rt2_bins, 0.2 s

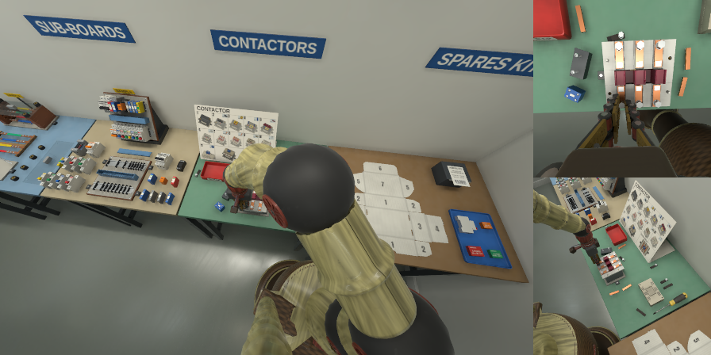R 263 446 107, 0 0 -100, 31 -95 0, 9. Camera 33 226 933, 43 20 -88, 43 -90 0

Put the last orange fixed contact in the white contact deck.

0 128 129 127 129 127 130 208
